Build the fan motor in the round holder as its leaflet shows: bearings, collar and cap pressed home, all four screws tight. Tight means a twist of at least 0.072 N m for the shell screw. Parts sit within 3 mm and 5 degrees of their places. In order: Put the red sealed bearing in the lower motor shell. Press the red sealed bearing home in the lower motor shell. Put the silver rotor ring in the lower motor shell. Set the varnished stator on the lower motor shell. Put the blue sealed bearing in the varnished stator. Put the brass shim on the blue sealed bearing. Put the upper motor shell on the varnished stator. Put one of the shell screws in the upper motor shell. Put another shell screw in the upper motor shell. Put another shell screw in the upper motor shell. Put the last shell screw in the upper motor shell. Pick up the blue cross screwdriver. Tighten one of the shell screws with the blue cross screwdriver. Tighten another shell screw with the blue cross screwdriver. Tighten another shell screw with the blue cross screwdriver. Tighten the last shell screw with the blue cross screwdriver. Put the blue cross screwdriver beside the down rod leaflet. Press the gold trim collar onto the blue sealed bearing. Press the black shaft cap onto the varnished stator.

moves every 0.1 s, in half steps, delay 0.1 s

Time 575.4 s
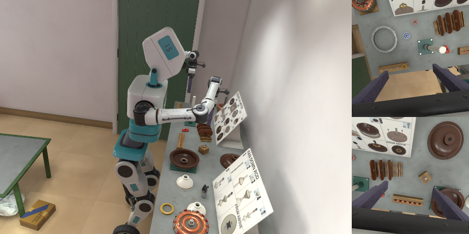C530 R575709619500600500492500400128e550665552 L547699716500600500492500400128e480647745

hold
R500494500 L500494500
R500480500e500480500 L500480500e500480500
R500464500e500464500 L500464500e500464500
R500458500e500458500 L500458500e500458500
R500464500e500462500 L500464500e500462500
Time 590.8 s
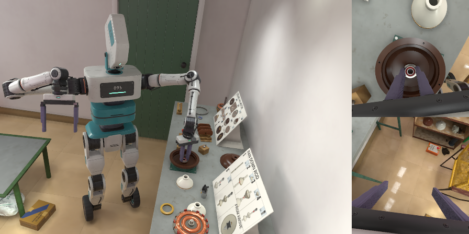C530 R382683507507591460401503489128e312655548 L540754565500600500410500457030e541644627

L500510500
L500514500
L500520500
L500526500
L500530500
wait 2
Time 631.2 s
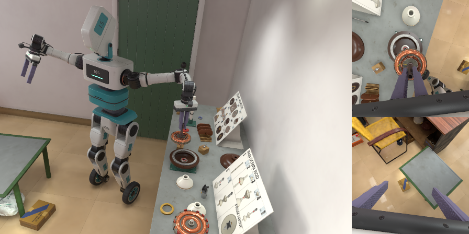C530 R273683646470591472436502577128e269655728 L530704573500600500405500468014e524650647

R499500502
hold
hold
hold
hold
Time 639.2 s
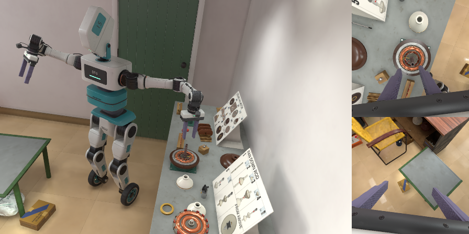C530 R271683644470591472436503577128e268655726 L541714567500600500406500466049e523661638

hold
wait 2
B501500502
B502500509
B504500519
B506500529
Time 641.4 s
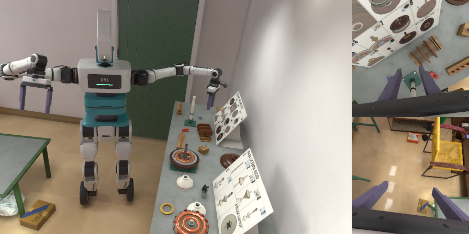C530 R337683544498591459401502512128e276655604 L585714677500600500455500410049e523661712

B512501552
B510500544
L499500497 B507500535
R497500501 B505500525
B503500515
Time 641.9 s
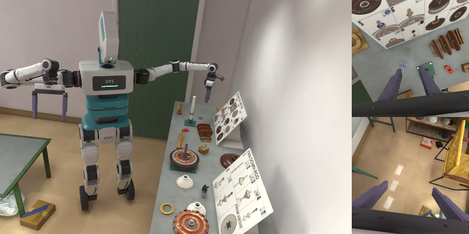C530 R361683531505591460400502494128e292655577 L583714703500600500471500404049e515661729

R497500501 L501500498
hold
hold
hold
hold
L497518505
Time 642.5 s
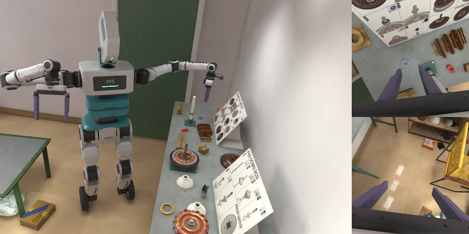C530 R363683530505591460400503493128e294655574 L582714706500600500473500404049e513661732

L494540513
L492562521
L491578524
L489582528
L488578525
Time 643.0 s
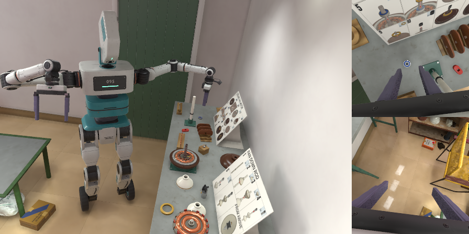C530 R363683530505591460400503493128e294655574 L581727710499600500473500404049e510663735

L491560520
L494540513
L497520505
L499506502
hold
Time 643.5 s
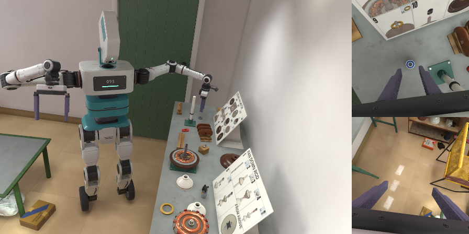C530 R363683530505591460400503493128e294655574 L579741714499600500473500404049e508665737

hold
L500522500
L500548500
L502566501e506520496
L500572500
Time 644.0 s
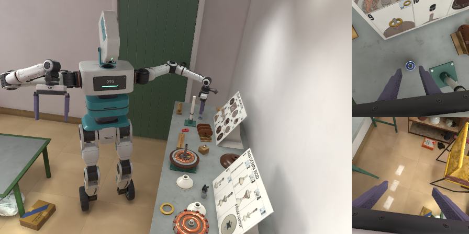C530 R363683530505591460400503493128e294655574 L579748715499600500473500404049e508666736

L500560500
L500540500501498498500
L500520500
hold
hold
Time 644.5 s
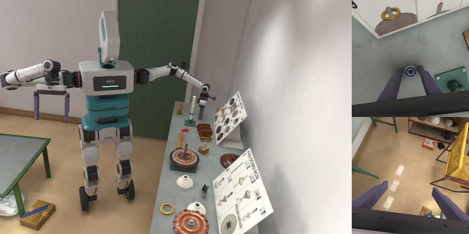C530 R363683530505591460400503493128e294655574 L579760715500600500474500403049e510669735

L500500500500500500471
L500500500
hold
hold
hold
hold
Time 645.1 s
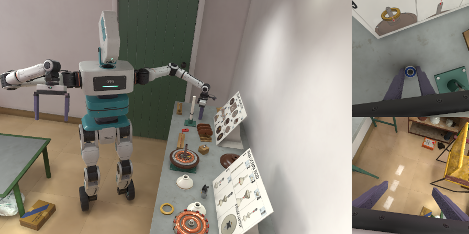C530 R363683530505591460400503493128e294655574 L579760715500600500474500403034e510669735

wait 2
L500478500
L500452500
L498432499500502500500
L499420493499504502500
L497420463499506502500
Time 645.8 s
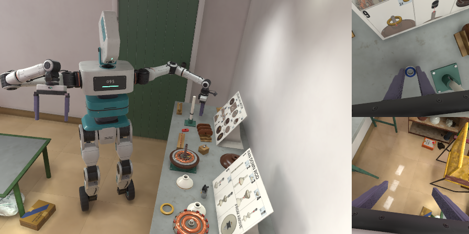C530 R363683530505591459400503493128e294655574 L579748714500600500473500404034e508667736

L496430434499510502500e514492489
L492446413501512503500e519498483
L489460400499510502500e526502477
L483470395499510502500
L481476394500510500500
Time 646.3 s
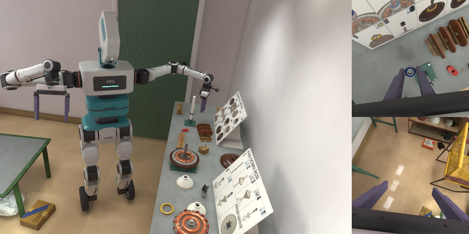C530 R363683530505591460400503493128e294655574 L577733693499600500464500407034e512665733

L477480394500508500500
L474482395499508502500
L472484394497508501500
L470486395498508499500
L470486395500508500500
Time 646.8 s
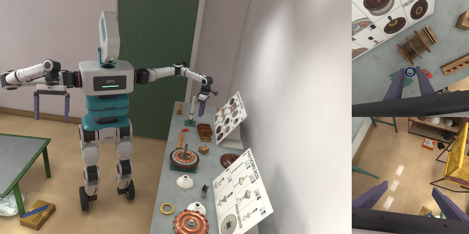C530 R363683530505591460400503493128e294655574 L570727665499600500457500410034e521665723

L470488395500508500500
L470488395500508500500
L470486395497508501500
L472486396497508501500
L472488396500508500500
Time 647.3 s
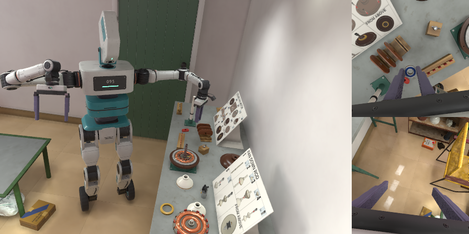C530 R363683530505591459400503493128e294655574 L561724636499600500450500413034e531667706

L470488395500508500500
Re500500500 L470486395498508499500e518500411
L472486396498508499500e512498408
L472488396498508499500e508498407
L470490395498508499500e501498403
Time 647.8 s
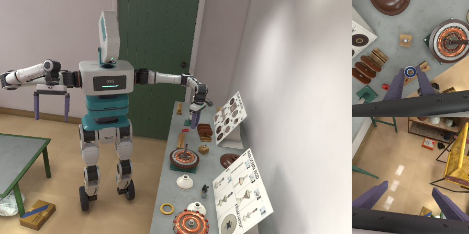C530 R363683530505591459400503493128e294655574 L553720607499600500444500417034e537668682

L470488395498508499500e491496401
L470488395499508497500e484490402
L469488397499508497500
L472488400498506499500
L474490408498506499500
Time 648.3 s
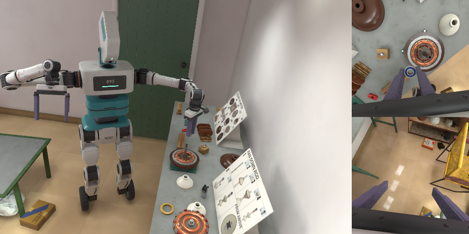C530 R363683530505591459400503493128e294655574 L544717579500600500438500422034e534666654

L480492429498506499500
L485494451
L494496475
hold
hold
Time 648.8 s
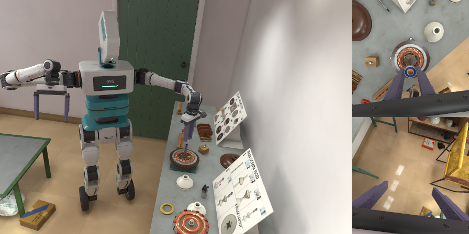C530 R363683530505591459400503493128e294655574 L540716565500600500436500424034e526664637

hold
L500516500
L500530500
L500532500
L500526500
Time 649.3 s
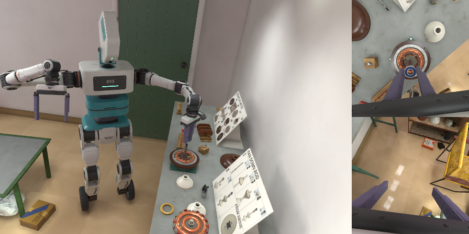C530 R363683530505591460400503493128e294655574 L540720565500600500436500424034e527666637

L500522500
L500516500
L500514500
L500512500
L500508500
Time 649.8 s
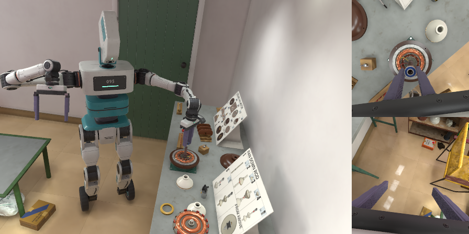C530 R363683530505591460400503493128e294655574 L540725565500600500436500424034e527669638

hold
hold
hold
L500518500
L500538500
L502550501
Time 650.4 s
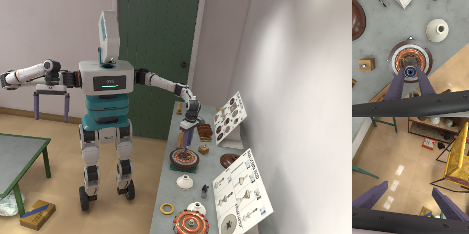C530 R363683530505591460400503493128e294655574 L540728565500600500436500424034e527670638

L502550501e502514501
L500542500
L500530500
L500522500
L500518500
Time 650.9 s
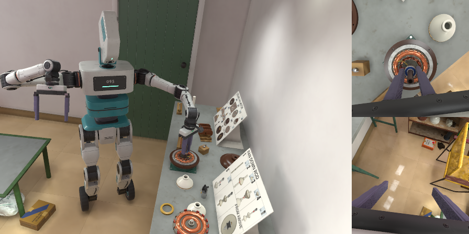C530 R363683530505591460400503493128e294655574 L540739565500600500436500424034e527674639

L500518500
L500518500
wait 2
L502512501
L502508501
hold
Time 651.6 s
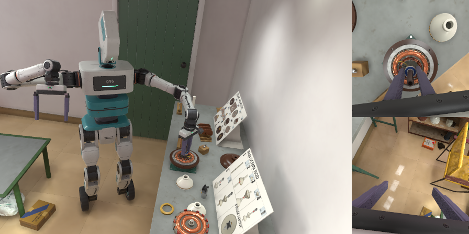C530 R363683530505591459400503493128e294655574 L540741565500600500436500424034e527675639

hold
L500500500
hold
hold
hold
L500502500500500500515
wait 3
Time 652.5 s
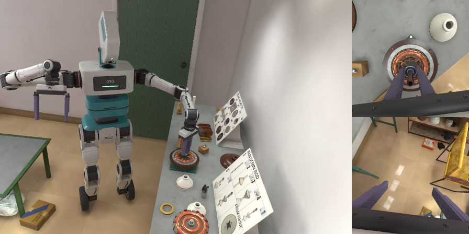C530 R363683530505591460400503493128e294655574 L540741565500600500436500423034e527675639

hold
L501500498
hold
hold
hold
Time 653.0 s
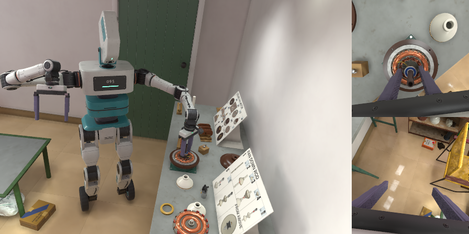C530 R363683530505591460400503493128e294655574 L540741564500600500436500423049e527675639

L499484502
L499464502
L500442500
L499430502500500500493
L490434511500492500500
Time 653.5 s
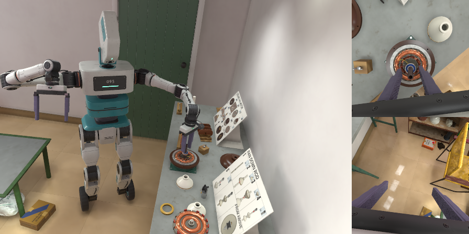C530 R363683530505591460400503493128e294655574 L540732565500600499436500424049e527672639

L482448525502484501500
L472476551502476501500
L464502576500472500500e534504582
L466520592500470500500
L471526595501472503500
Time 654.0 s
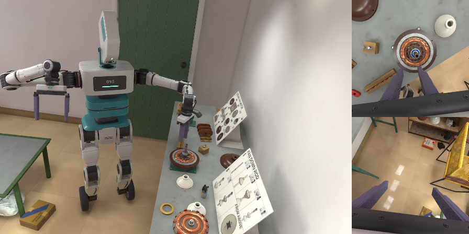C530 R363683530505591460400503493128e294655574 L533724578501600499451500413042e532669650

L475530595503472504500
L475530595501474503500
L477530591501476503500
L480528581502476501500
L485522561502482501500
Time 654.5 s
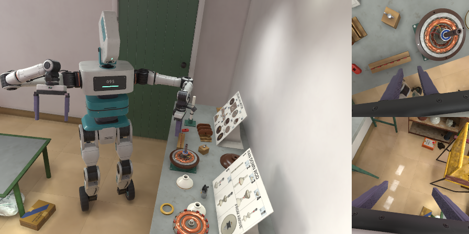C530 R363683530506591460400503493128e294655574 L527731603501600499475499403042e537672675

L489514541501488503500
L494506522
hold
hold
hold
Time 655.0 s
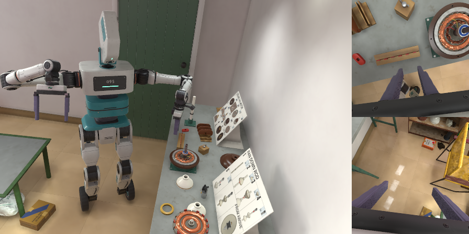C530 R363683530505591460400503493128e294655574 L525734610500600499482499402042e536672685

B500500503
B500500511
B500500523
L502502501 B500500536
R503500499 B500500547
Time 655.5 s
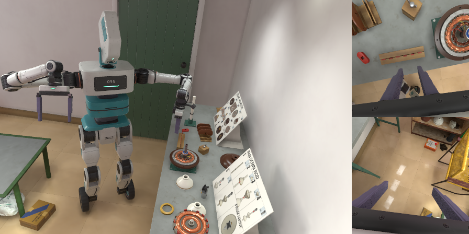C530 R369683528507591460401503488128e297655570 L527734616500600500487500401042e536672689

L501500503 B500500556
R502500501 B500500564
L499500502 B500500570
B500500575
R502500501 B500500577
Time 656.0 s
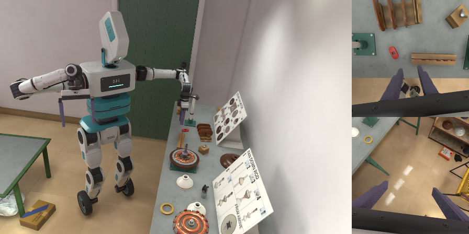C530 R402683525516591463406503465128e321655550 L535734648500600500510500401042e526672719

L502500501 B500500576
B500500573
B500500569
B500500563
B500500555
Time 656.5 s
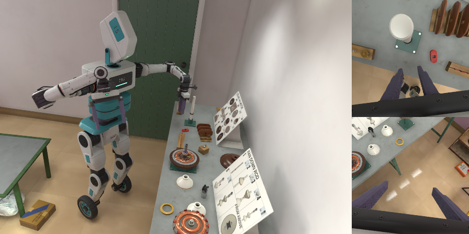C530 R440683531526591469420502440128e356655533 L534734686500600499537499407042e506672753

R498500499 B500500546
L499500497 B500500535
B500500522
R498500499 B500500510
R497500496 L501500498
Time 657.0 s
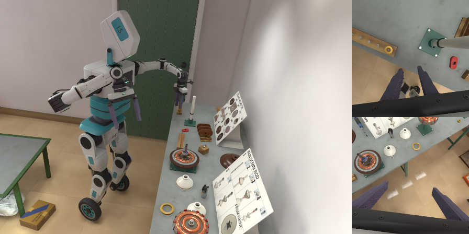C530 R458683538530591472429502430128e377655527 L530734704500600499550499413042e490672768

hold
hold
hold
hold
L502502505
L509504519
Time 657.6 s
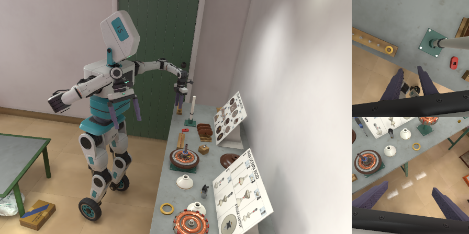C530 R458683538530591473429503430128e377655527 L530734704500600500550500413042e490672768

L515510543503500499500e483488518
L519516562e475482526
L520518576e467486529
L514522577e464490530
L510522569e467494524
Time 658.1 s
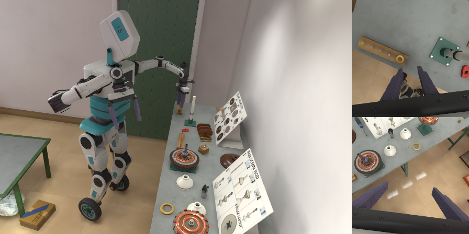C530 R458683538530591473429503430128e377655527 L534738719500600501550500413042e484669773

L506518549500500500500e474498517
L503510526e487500509
L500502509500500500500e496500503
L499500502e499500502
L500500500e500500500
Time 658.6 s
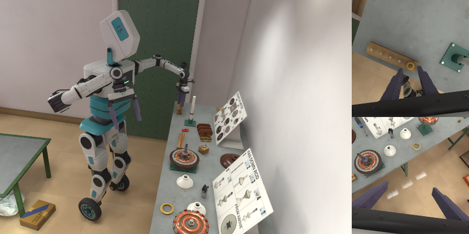C530 R458684538530591473429503430128e376655527 L535741728500600500550500413042e479668777

Le500500500
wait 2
L501516498
L501534498
L498548499
L498550499
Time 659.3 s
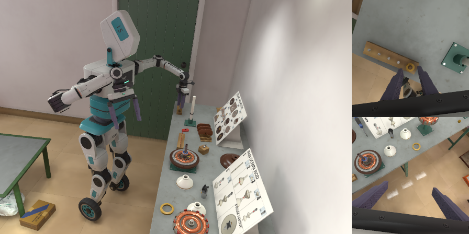C530 R458683538530591473429503430128e376655527 L535746728500600500550500413042e479669777

L500542500
L500530500
L500514500
hold
L500500500
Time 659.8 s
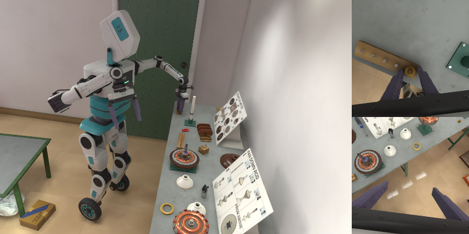C530 R458683538530591473429503430128e376655527 L535754728500600500550500413042e480670776

L500500500500500500478
hold
hold
hold
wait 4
L500478500
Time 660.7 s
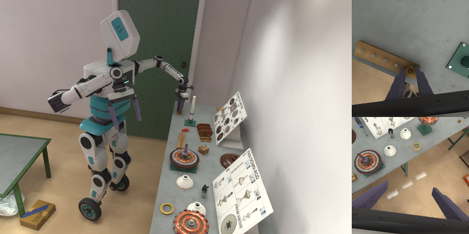C530 R458683538530591473429503430128e376655527 L535754728500600500550500413028e480670776

L501454498
L496434489
L491422472
L484424448
L480432429
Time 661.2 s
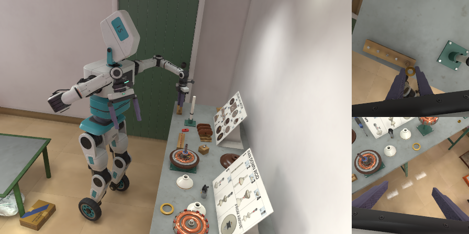C530 R458683538530591473429503430128e377655527 L534739723501600500550500413028e480669777

L477442421
L478450424
L483462441
Re500500500 L490474460e520490481
L494488480
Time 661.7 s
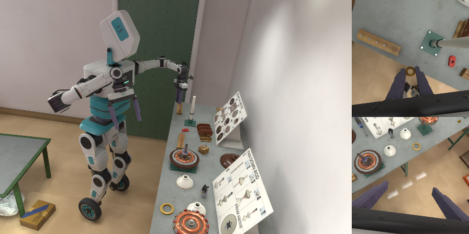C530 R458683538530591473429503430128e377655527 L529725705500600501550500413028e489668769

hold
hold
hold
L500500500 B501500497
B506500488
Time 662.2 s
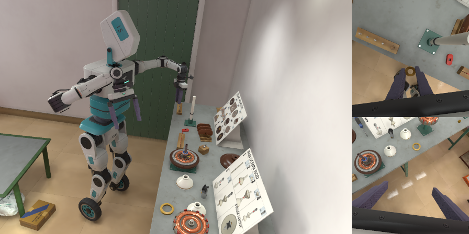C530 R458683538530591473429503430128e377655527 L528724703500600500550500413028e491667768

B512500476
R502502496 L502502496 B518499464
B524499453
R498500499 L502500496 B529499444
R498500499 B533498436
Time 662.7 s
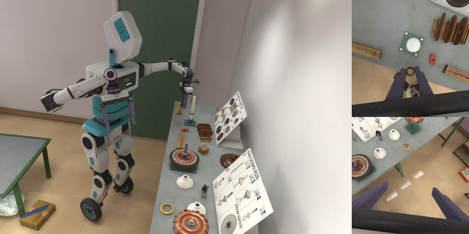C530 R449683527527591469420503440128e369655527 L540724682500600500538500408028e508667754

L501500498 B536497430
B537497426
B538498424
B538498424
L500500500498502499500 B537497427
